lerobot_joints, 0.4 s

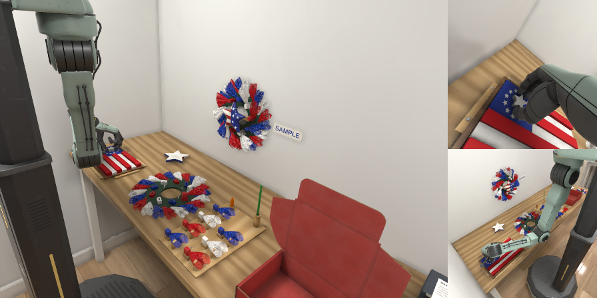R joints -71 13 96 -40 -97 68, 366 442 843, 5 -2 -100, 99 -10 6, 35, tips 19 29 148, 31 83 150, 8 83 149, -13 48 77. Torso joints 665. Camera -251 -872 1479, 70 59 -41, 66 -75 6
{"j1.pos": -71.3, "j2.pos": 13.1, "j3.pos": 95.7, "j4.pos": -39.5, "j5.pos": -97.0, "j6.pos": 67.5, "grip.pos": 30, "thumb_x.pos": 19.5, "thumb_y.pos": 29.2, "thumb_z.pos": 148.3, "index_x.pos": 30.7, "index_y.pos": 82.9, "index_z.pos": 149.7, "middle_x.pos": 8.1, "middle_y.pos": 83.3, "middle_z.pos": 149.4, "ring_x.pos": -13.4, "ring_y.pos": 48.0, "ring_z.pos": 77.3, "t1.pos": 664.9}

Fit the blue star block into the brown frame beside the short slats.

{"j1.pos": -71.2, "j2.pos": 13.2, "j3.pos": 96.5, "j4.pos": -39.6, "j5.pos": -97.6, "j6.pos": 66.9, "grip.pos": 34, "thumb_x.pos": 19.5, "thumb_y.pos": 26.2, "thumb_z.pos": 148.4, "index_x.pos": 30.7, "index_y.pos": 85.9, "index_z.pos": 149.7, "middle_x.pos": 8.1, "middle_y.pos": 85.6, "middle_z.pos": 149.4, "ring_x.pos": -13.4, "ring_y.pos": 48.4, "ring_z.pos": 78.6, "t1.pos": 664.9}
